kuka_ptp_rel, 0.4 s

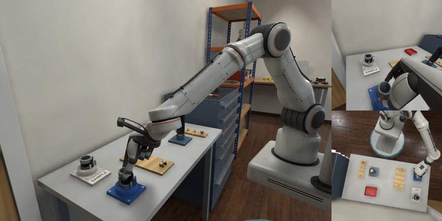R joints -64 33 93 -71 60 126, 496 546 880, 23 34 -91, 82 -58 -1, 27, tips 21 32 176, 22 97 178, 9 64 90, -14 60 80, -31 60 72. Torso joints 463. Base. Camera -38 898 1282, 66 -70 -28, -73 -68 -1

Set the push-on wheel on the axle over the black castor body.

PTP_REL {A1 -0.02, A2 0.59, A3 0.37, A4 -0.44, A5 -0.65, A6 1.22}
GRIP(11.8)
